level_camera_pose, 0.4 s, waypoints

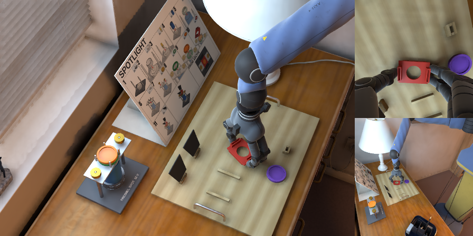R 177 1430 913, 0 100 0, 61 0 -79, 73, tips 0 -48 177, 15 47 178, -15 47 178. Base. Camera 2222, -1 81 58, 100 1 0
R544857478500600500561500421073t500500500i500500500m500500500 B500500500

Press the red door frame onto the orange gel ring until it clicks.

R544854478500600500561500421058t500515497i500488498m500487498
